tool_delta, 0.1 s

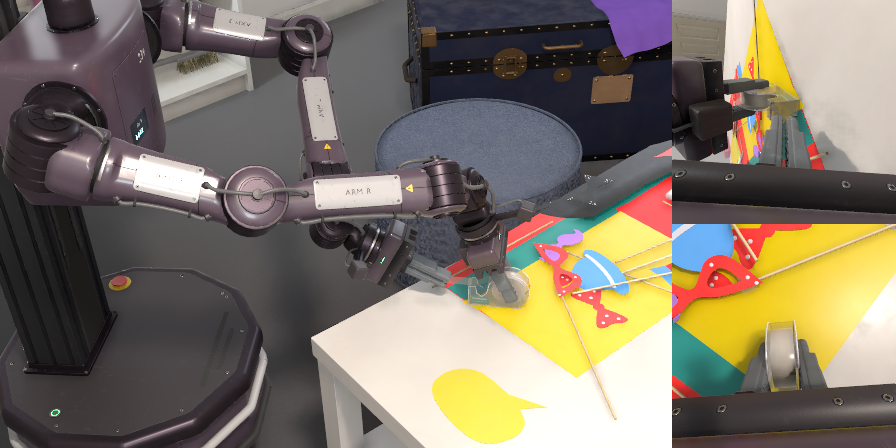R 222 995 1194, 40 91 -9, -21 0 -98, 25. L 109 983 1219, 88 44 -19, -43 90 10, 3. Camera 1029, -4 58 82, 100 7 0

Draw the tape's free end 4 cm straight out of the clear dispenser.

R500500500500500500475 L499501500499500499522
